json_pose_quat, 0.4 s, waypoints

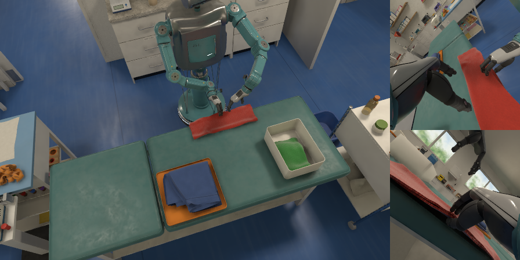R 496 9 719, 69 0 -73, 73 0 69, 19, tips 15 31 124, 21 63 125, 4 66 125. L 579 82 881, 0 0 -100, -22 98 0, 88, tips 15 5 124, 21 -95 127, 4 -99 125. Base. Camera 1550 -379 2253, -54 10 -84, 28 96 -7
{"right": {"position": [0.496, 0.009, 0.719], "rotation": [0.260, 0.656, 0.658, 0.262], "gripper": 0.019, "thumb": [0.015, 0.031, 0.124], "index": [0.021, 0.063, 0.125], "middle": [0.004, 0.066, 0.125]}, "left": {"position": [0.579, 0.082, 0.881], "rotation": [0.000, 0.112, -0.994, 0.000], "gripper": 0.088, "thumb": [0.015, 0.005, 0.124], "index": [0.021, -0.095, 0.127], "middle": [0.004, -0.099, 0.125]}, "base": [0.000, 0.000, 0.000]}

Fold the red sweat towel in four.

{"right": {"position": [0.495, 0.008, 0.721], "rotation": [0.271, 0.652, 0.654, 0.271], "gripper": 0.010, "thumb": [0.015, 0.034, 0.124], "index": [0.021, 0.056, 0.126], "middle": [0.004, 0.059, 0.125]}, "left": {"thumb": [0.015, 0.006, 0.124], "index": [0.021, -0.099, 0.126]}}
